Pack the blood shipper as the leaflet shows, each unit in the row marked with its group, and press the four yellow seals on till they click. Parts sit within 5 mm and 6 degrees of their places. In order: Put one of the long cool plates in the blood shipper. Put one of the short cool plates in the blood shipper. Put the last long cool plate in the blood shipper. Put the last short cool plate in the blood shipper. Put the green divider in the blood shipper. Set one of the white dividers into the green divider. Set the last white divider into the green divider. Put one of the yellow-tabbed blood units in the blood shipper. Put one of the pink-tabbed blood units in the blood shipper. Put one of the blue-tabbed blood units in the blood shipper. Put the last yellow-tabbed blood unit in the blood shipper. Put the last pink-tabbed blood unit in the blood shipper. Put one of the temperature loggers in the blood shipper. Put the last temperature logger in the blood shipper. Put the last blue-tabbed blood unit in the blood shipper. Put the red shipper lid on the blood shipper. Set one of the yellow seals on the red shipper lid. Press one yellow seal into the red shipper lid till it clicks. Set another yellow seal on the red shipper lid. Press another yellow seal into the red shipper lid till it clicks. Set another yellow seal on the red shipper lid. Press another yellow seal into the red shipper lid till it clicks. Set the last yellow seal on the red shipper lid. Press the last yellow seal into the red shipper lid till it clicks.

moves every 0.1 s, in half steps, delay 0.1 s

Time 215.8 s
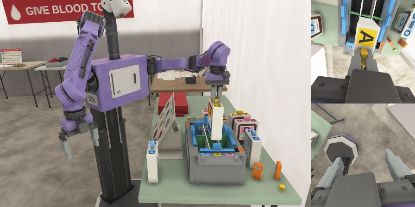C521 R431602410500600500431500428094e436498478 L564586476500600500600500493014e556556556

L498546501
L498546501500502500500
L498542501
L498540501e501528502
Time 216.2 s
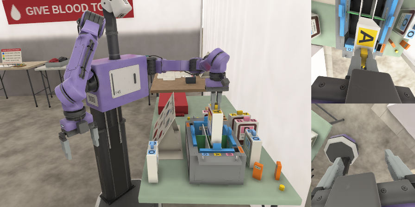C521 R431602410500600500431500428094e436498478 L564594476500600500600500492014e557560557

L497546503e500538506
L499554503
L499568503
L498576501
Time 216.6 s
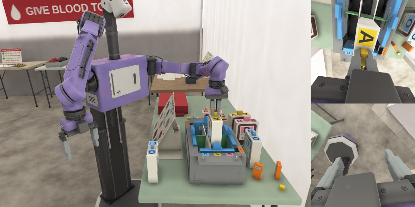C521 R431602410500600500431500428094e436498478 L564603476500600499600499492014e557566558

L498574501
L498568501
L498560501e494534500
L499558503e492536502
